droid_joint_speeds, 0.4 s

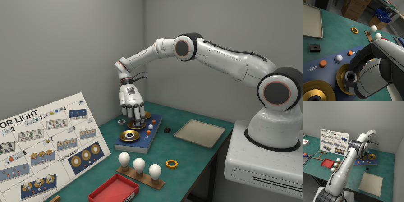R joints 17 68 47 -25 122 166, 650 -132 64, -2 -1 -100, -69 72 0, 31, tips 22 38 176, 33 89 178, 9 92 178, -14 58 88, -30 56 79. Torso joints 576. Base. Camera 151 775 594, 39 -84 -37, -91 -41 -1

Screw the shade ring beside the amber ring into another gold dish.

[0.00, -0.04, 0.05, 0.03, -0.04, 0.05, 0.73, -0.003, -0.017, 0.002, 0.001, 0.014, 0.001, 0.000, 0.012, 0.000, 0.000, 0.000, 0.000, 0.000, 0.000, 0.000, 0.000, 0.000, 0.000, 0.000]
